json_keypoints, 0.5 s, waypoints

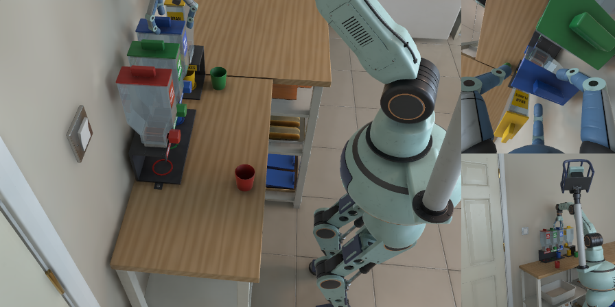R 589 -163 1192, 5 1 -100, 100 -1 5, 85, tips 0 -56 144, 36 21 146, -46 27 144. Base. Camera 317 843 1878, 7 -64 -76, -99 -10 -1
{"arm": {"points": [583.3, -165.1, 1311.9, 536.6, -162.8, 1189.5, 641.4, -163.9, 1194.5], "thumb": [0.0, -55.8, 144.5], "index": [36.4, 21.0, 146.1], "middle": [-46.2, 27.0, 144.5]}, "base": [0.0, 0.0, 0.000]}

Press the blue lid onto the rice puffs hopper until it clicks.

{"arm": {"points": [583.1, -165.0, 1312.0, 544.7, -162.9, 1190.0, 633.1, -163.8, 1194.2], "thumb": [0.0, -41.7, 146.1], "index": [36.5, 21.4, 145.9], "middle": [-36.1, 21.2, 146.6]}, "base": [-0.5, 0.2, 0.000]}
